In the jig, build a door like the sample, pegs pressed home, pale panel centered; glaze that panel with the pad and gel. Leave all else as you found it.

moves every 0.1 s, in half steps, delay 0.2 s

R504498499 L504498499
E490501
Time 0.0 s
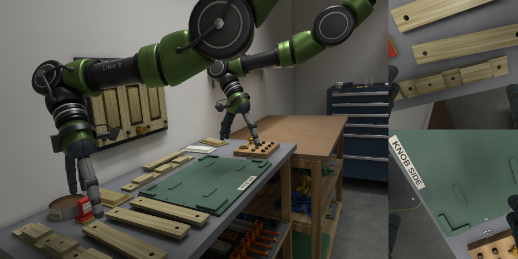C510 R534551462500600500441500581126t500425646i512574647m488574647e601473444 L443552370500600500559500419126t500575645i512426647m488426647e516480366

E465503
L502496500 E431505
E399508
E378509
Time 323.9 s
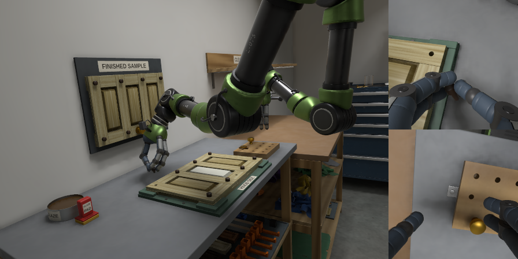C510 R574556538499600500469499405073t500454645i512545647m488545647e606538453 L460565452492578438411523541002t500510645i512495645m488486647e522521404

hold
L503498493497498499500
L502494489492498498500t500497499m500509497
L504490481486498497500
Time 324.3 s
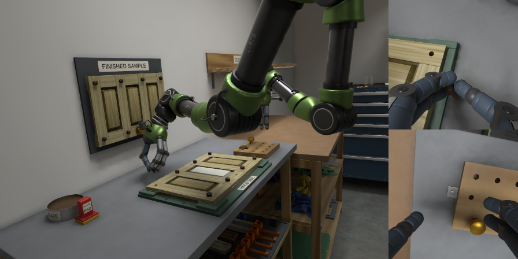C510 R574556538499600500469499405073t500454645i512545647m488545647e606538453 L460565452492578438411523541002t500510645i512495645m488486647e522521404

L503486476481498496500
L505484471475496495500
L505484468471496495500
L507488464471494495500
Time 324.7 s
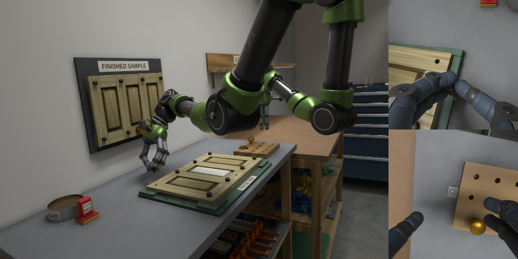C510 R574556538499600500469499405073t500454645i512545647m488545647e606538453 L461563448494571430411529536002t500510646i512495645m488487647e522520405

L508492461468494495500
L506496462470494494500
L505500463470496494500
L506506465472496494500
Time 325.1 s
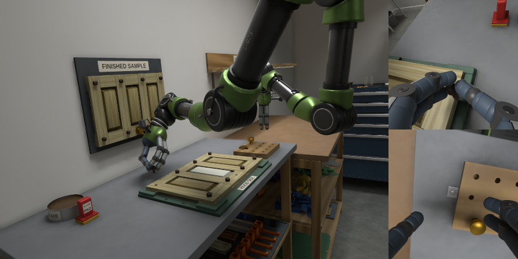C510 R574556538499600500469499405073t500454645i512545647m488545647e606538453 L462562443499559419411536528002t500510646i512495645m488487647e521518407

L507508467473496496500
L506510470476496497500
L506510472479496497500
L505510475482496498500
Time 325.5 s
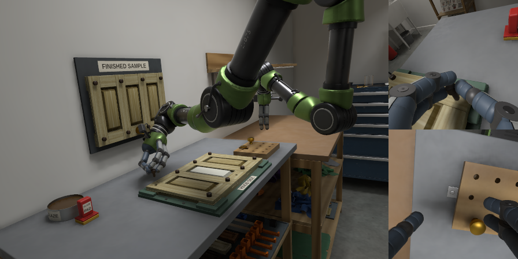C510 R574556538499600500469499405073t500454645i512545647m488545647e606538453 L463562436503542409412544518002t500510646i512495645m488487647e519516409

L504508481486498497500
L501506487
L500502493497500499500
hold
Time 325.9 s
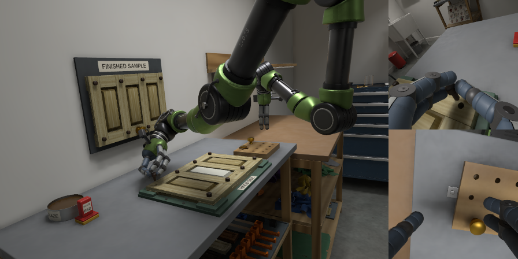C510 R574556538499600500469499405073t500454645i512545647m488545647e606538453 L464564433505534406413547512002t500510646i512495645m488487647e518515410

hold
L498502508500500500500
L497504517
L498506516
L501508504
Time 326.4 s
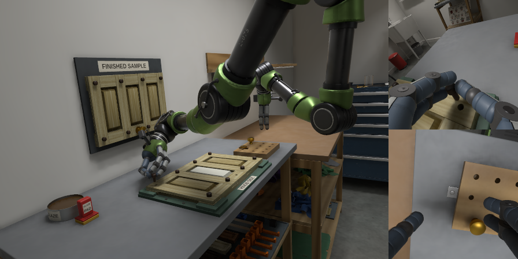C510 R574556538499600500469499405073t500454645i512545647m488545647e606538453 L464564433505533406412547512002t500510646i512495645m488487647e518514411

L504508495
L503508491
L503506491
L503504493
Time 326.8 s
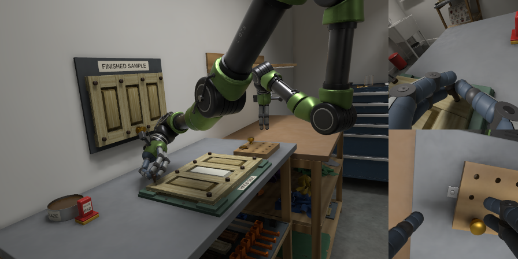C510 R574556538499600500469499405073t500454645i512545647m488545647e606538453 L464566435505533406412547512002t500510646i512495645m488487647e516511414

L502504496
L501506497
L501504497
hold
